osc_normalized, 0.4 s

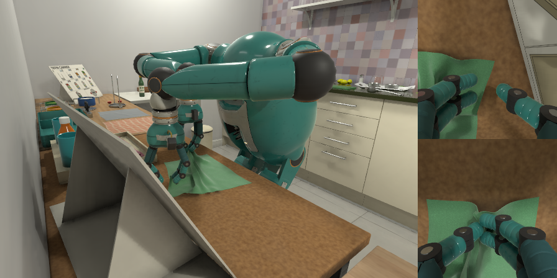R 349 76 851, -2 0 -100, -100 -1 2, 0, tips 0 -13 146, 12 -1 146, -12 -2 145. L 492 230 846, 0 -1 -100, 97 -25 1, 21, tips 0 19 145, 12 -19 146, -12 -19 146. Base. Camera 692 765 1138, -49 -81 -32, -86 51 1

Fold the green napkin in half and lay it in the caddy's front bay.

[0.000, 0.000, 0.000, 0.000, 0.000, 0.000, 1.00, 0.000, 0.000, 0.000, 0.000, 0.000, 0.000, 0.000, 0.000, 0.000, -0.441, 0.147, 0.084, 0.012, -0.004, 0.094, 0.68, 0.000, 0.000, 0.000, 0.000, 0.000, 0.000, 0.000, 0.000, 0.000, 0.000, 0.000, 0.000]
